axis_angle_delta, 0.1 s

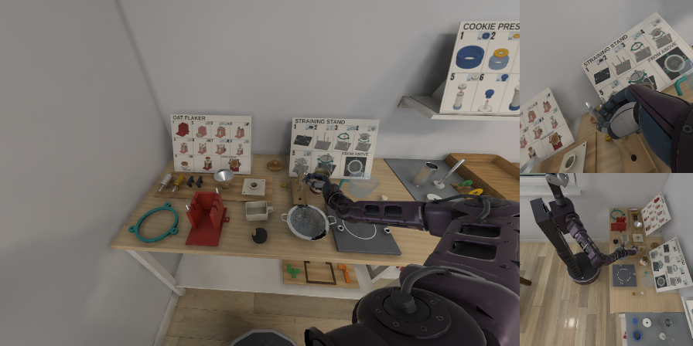R 507 -396 963, 81 53 -26, 55 -83 1, 6, tips 12 30 104, 20 49 105, 5 48 105, -8 34 49, -18 34 44. Base. Head -23 42. Camera 127 -37 1438, 68 -29 -67, -39 -92 0

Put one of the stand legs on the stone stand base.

position: -1.9 -3.5 2.6; rotation: 0.02 0.01 -1.00 2.6; gripper: 0.0; thumb: 0.2 1.4 -0.5; index: -0.1 -0.8 -0.3; middle: 0.0 -0.6 -0.3; ring: 0.0 0.0 -0.1; little: 0.0 0.0 0.0
